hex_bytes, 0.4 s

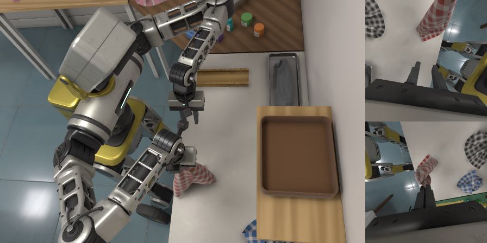R -167 939 341, 0 100 8, 99 1 -11, 2. L -147 986 520, -2 98 -22, -99 0 10, 30. Base. Camera 1222, -15 88 46, 98 17 0

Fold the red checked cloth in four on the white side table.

7E385371E80976A7FEFFF7B17A78D2801A83802BA6800800800
